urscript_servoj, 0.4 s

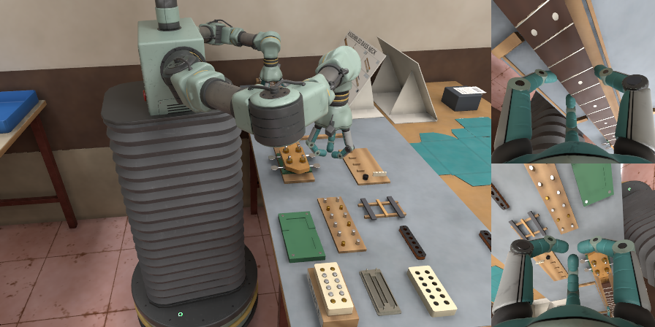R joints 110 73 -104 122 -119 112 71, 379 -373 189, 0 -1 -100, -50 87 -1, 16, tips 0 -17 133, 14 8 133, -14 8 133. L joints 68 60 -75 115 -136 107 12, 431 308 60, 2 -3 -100, 99 -13 2, 57, tips 0 44 147, 26 -20 145, -26 -20 145. Torso joints 371. Base. Camera -21 -1134 709, 19 82 -55, 97 -24 -2
servoj([1.9284, 1.2766, -1.8154, 2.1256, -2.0798, 1.9621, 1.2458]) # right
rq_move(226) # right
set_thumb([0.000, -0.017, 0.133]) # right
set_index([0.014, 0.008, 0.133]) # right
set_middle([-0.014, 0.008, 0.133]) # right
servoj([1.1817, 1.0526, -1.3164, 2.0075, -2.3736, 1.8658, 0.2062]) # left
rq_move(152) # left
set_thumb([0.000, 0.044, 0.147]) # left
set_index([0.026, -0.020, 0.145]) # left
set_middle([-0.026, -0.020, 0.145]) # left
set_torso([0.371])
set_base([0.000, 0.000, 0.0000])

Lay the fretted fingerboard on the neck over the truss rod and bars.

servoj([1.1708, 1.0498, -1.3220, 2.0110, -2.3870, 1.8574, 0.2169]) # left
rq_move(179) # left
set_thumb([0.000, 0.034, 0.146]) # left
set_index([0.027, -0.015, 0.145]) # left
set_middle([-0.026, -0.015, 0.145]) # left
set_base([0.000, 0.000, -0.0003])
